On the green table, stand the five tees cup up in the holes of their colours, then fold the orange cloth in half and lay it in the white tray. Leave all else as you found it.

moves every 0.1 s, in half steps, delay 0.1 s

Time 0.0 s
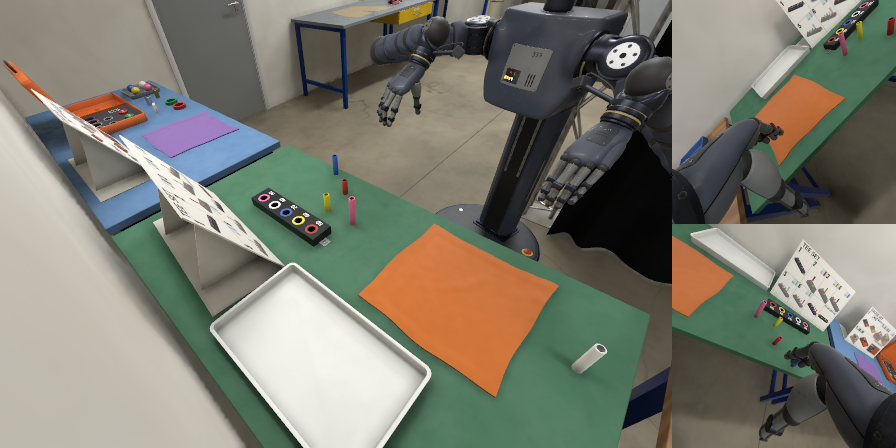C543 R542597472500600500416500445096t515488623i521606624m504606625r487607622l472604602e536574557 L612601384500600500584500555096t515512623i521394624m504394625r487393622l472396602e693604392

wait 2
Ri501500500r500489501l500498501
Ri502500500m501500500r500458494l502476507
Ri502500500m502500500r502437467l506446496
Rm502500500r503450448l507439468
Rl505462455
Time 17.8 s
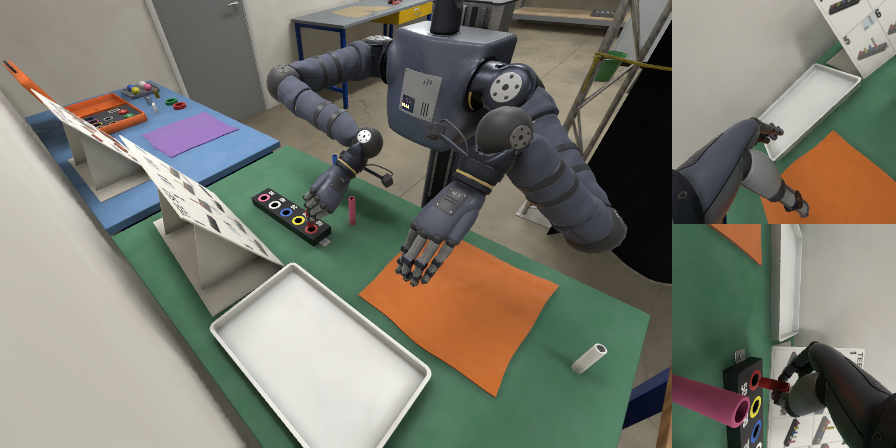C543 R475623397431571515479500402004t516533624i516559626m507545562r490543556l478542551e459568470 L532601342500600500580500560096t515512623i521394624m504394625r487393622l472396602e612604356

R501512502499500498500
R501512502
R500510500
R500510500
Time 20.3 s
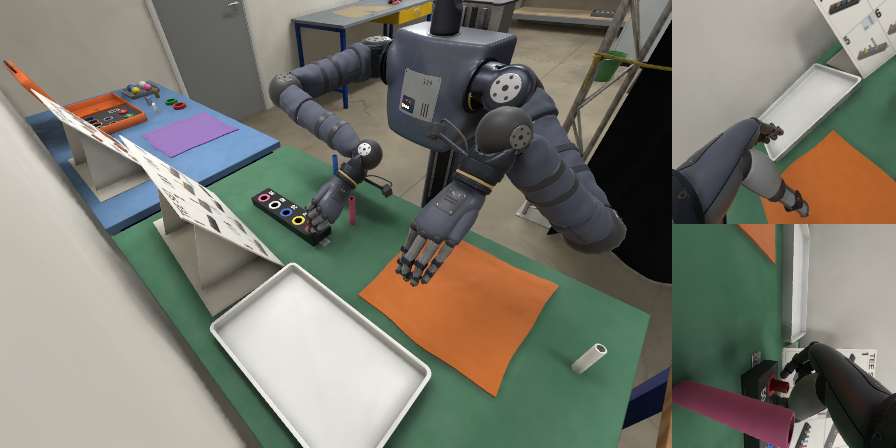C543 R475631397431571515479500402019t516524624i515570625m507545564r490542557l478541552e459573469 L532601342500600500580500560096t515512623i521394624m504394625r487393622l472396602e612605356

Rm500499508r500499507l501499506
hold
Rr500499503l500499504
Rm500500502r500500502
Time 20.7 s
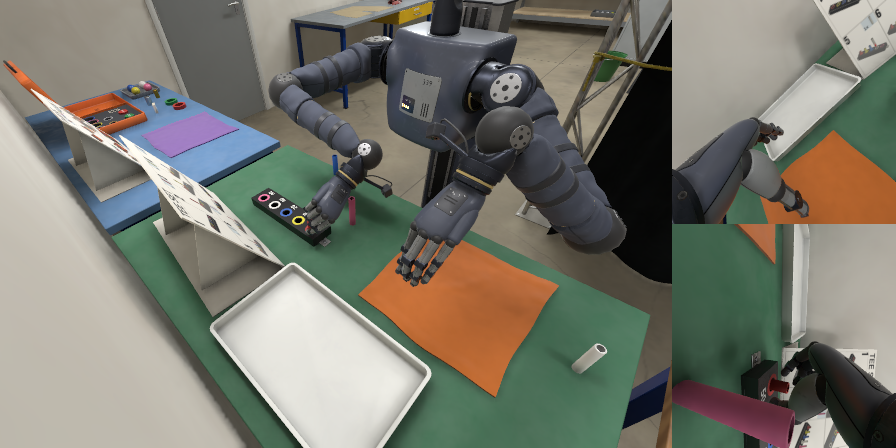C543 R475631397431571515479500402022t515521624i515572626m507543573r490540565l479539558e459573469 L532601342500600500580500560096t515512623i521394624m504394625r487393622l472396602e612605356

hold
R500498500
hold
R501490502
R506474500
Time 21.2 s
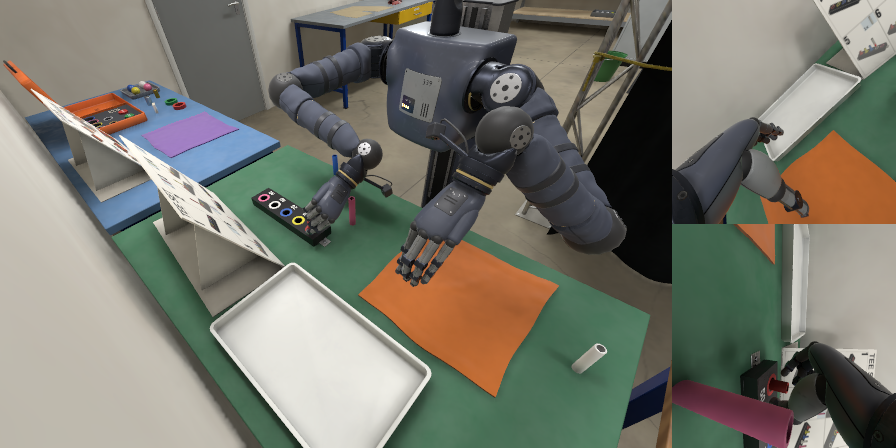C543 R475630397431571515479500402022t515521624i515572626m507543574r490540566l478539560e459573469 L532601342500600500580500560096t515512623i521394624m504394625r487393622l472396602e612605356

R511460498500500497500
R513454497498500489500
R511454498496500480500
R506464500493500471500
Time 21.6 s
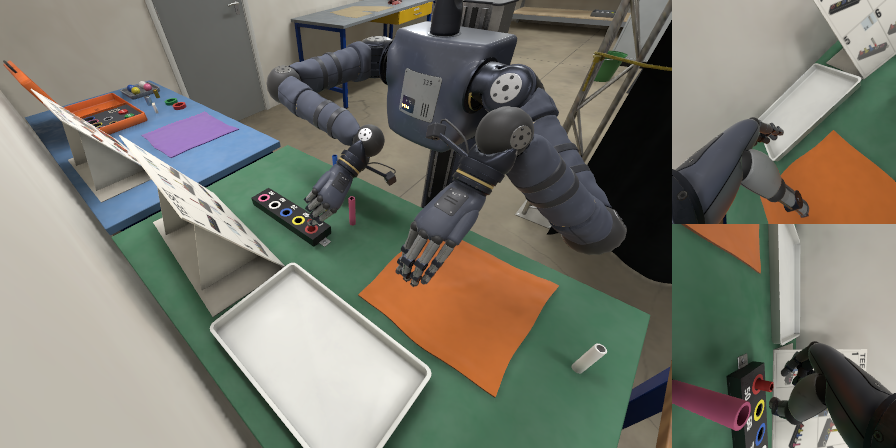C543 R478622396436575514479500402022t515521624i515572626m507543574r490540566l478539560e459569470 L532601342500600500580500560096t515512623i521394624m504394625r487393622l472396602e612605356

R503472500492500464500e478510535
R500476500491500463500
R500478500492500464500
R502478499492500464500
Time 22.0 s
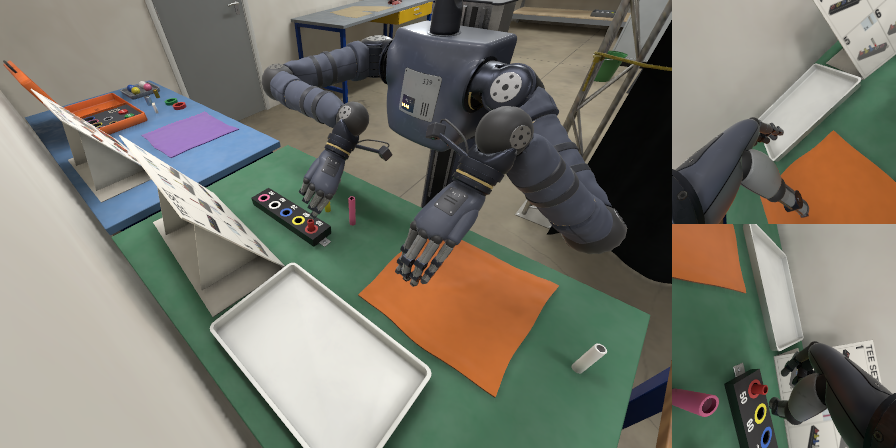C543 R479616396458590509479500402022t515521624i515572626m507543574r490540566l478539560e454569477 L532601342500600500580500560096t515512623i521394624m504394625r487393622l472396602e612604356

R502480499492500464500
R501480502492500464500
R503476500491500465500
R504474499491500465500
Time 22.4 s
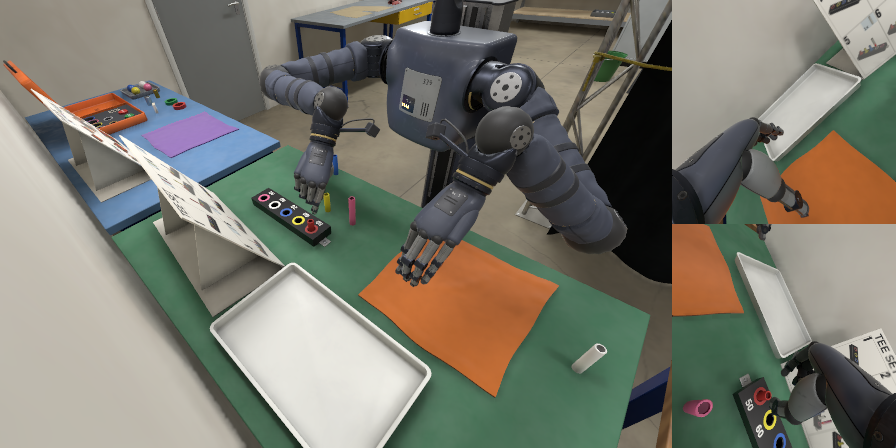C543 R481612395484599504479500402022t515521624i515572626m507543574r490540566l478539560e450572485 L532601342500600500580500560096t515512623i521394624m504394625r487393622l472396602e612604356

R503478500493500471500
hold
R502498499
hold
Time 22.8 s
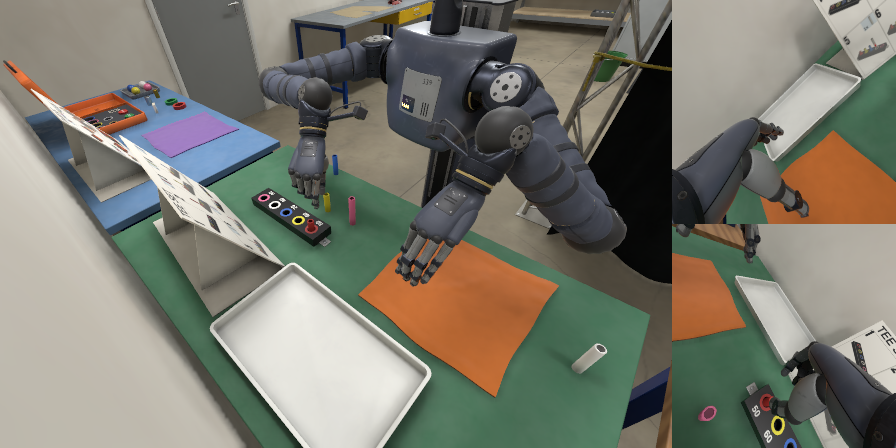C543 R482608395500600500479500402022t515521624i515572626m507543574r490540566l478539560e449574489 L532601342500600500580500560096t515512623i521394624m504394625r487393622l472396602e612604356

hold
Ri500501500
Rt500494501i501508501m499501508
Rt500483502i501519501m498507527
Rt500476501i503526500m497531546
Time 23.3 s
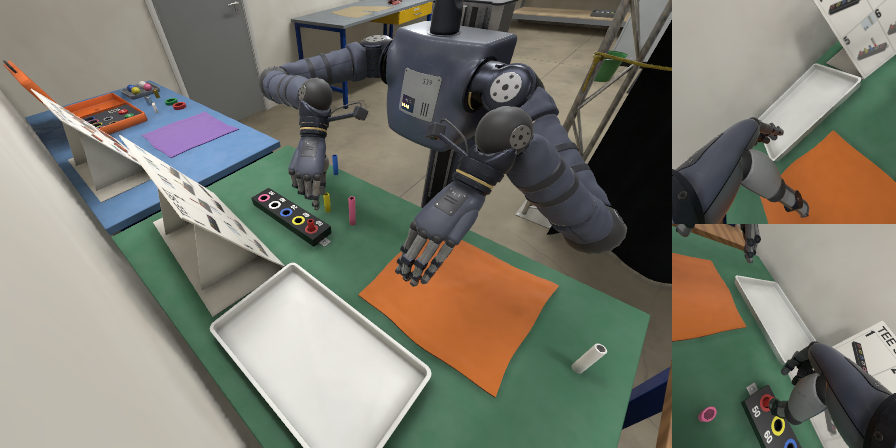C543 R482608395500600500479500402027t515518625i516578626m506543579r490540566l478539560e449574489 L532601342500600500580500560096t515512623i521394624m504394625r487393622l472396602e612604356

Rt500476498i507524497m499553540
Rt500482497m499548523
Ri505506498m503529504
Rm502516500
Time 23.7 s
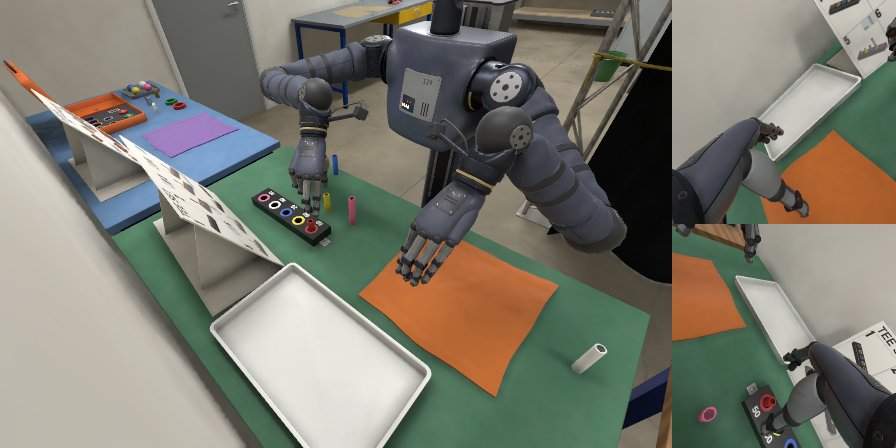C543 R482608395500600500479500402093t515491624i522601626m504595626r490540566l478539560e449574489 L532601342500600500580500560096t515512623i521394624m504394625r487393622l472396602e612604356

Rm502509499
hold
Lr500502501
Li501500500m501500500r500525500l501510505
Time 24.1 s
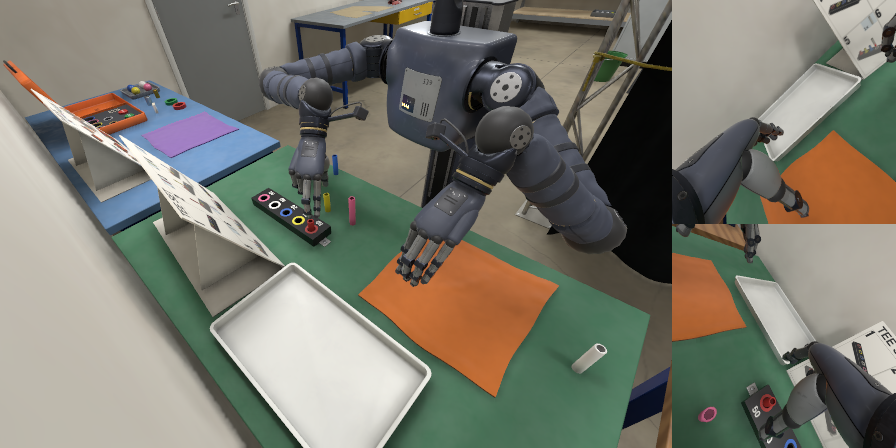C543 R482608395500600500479500402096t515488623i523602625m506606625r490540566l478539560e449574489 L532601342500600500580500560096t515512623i521394624m504394625r487393622l472396602e612604356

Li502500500m502500500r501555484l504540505
Li502500500r502559458l507562483
Lr502537446l506551456
Lr501512463l503523457
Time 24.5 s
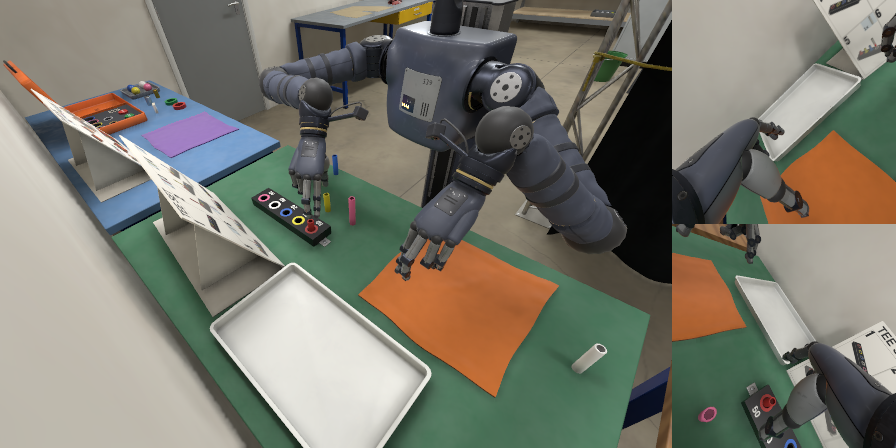C543 R482608395500600500479500402096t515488623i523602625m506606625r490540566l478539560e449574489 L532601342500600500580500560096t515512623i523395624m506394625r489456593l477451597e612604356

Lr501501485l500502474
Lr500499497l500500494
Rt500502501i500501500m500499500 Lr500500498l501500498
R501502510t500514502i500493500m500491500 Lr500500499l501500498
